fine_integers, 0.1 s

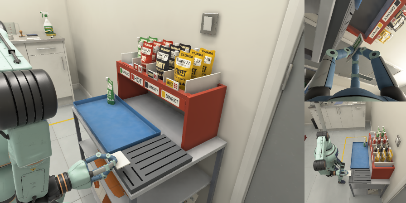R 250 -276 79, 100 1 -1, 1 1 100, 1, tips 0 -11 145, 5 4 145, -6 4 145. Base. Camera 57 -773 571, 52 73 -44, 82 -58 2
24965,-27556,7905,12021,12277,12113,52,0,-1147,14539,487,395,14541,-592,380,14517,0,0,0

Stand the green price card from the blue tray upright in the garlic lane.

24743,-27548,11137,11989,12274,12131,1135,0,552,13541,-1606,-907,12844,1380,-883,12990,13,9,0
